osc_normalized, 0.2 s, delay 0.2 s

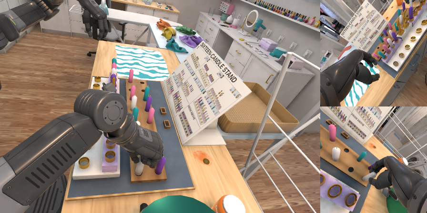R 574 -240 93, -1 0 -100, 100 9 -1, 12, tips 15 34 124, 24 61 125, 6 61 124, -10 40 61, -21 40 55. L 407 293 216, 0 0 -100, -91 42 0, 28, tips 15 -25 125, 24 -68 126, 6 -68 125, -10 -41 66, -21 -40 59. Base. Camera 492 -510 508, 26 74 -62, 96 -17 20

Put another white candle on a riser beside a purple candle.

[-0.118, 0.172, 0.160, 0.001, 0.000, 0.141, 1.00, 0.007, 0.006, -0.006, 0.000, 0.000, 0.000, 0.000, 0.000, 0.000, 0.000, 0.005, -0.008, -0.002, 0.005, -0.007, 0.000, 0.000, 0.000, 0.000, 0.000, 0.000, 0.40, 0.000, 0.000, 0.000, 0.000, 0.000, 0.000, 0.000, 0.000, 0.000, 0.000, 0.000, 0.000, 0.000, 0.000, 0.000, 0.000, 0.000, 0.000]
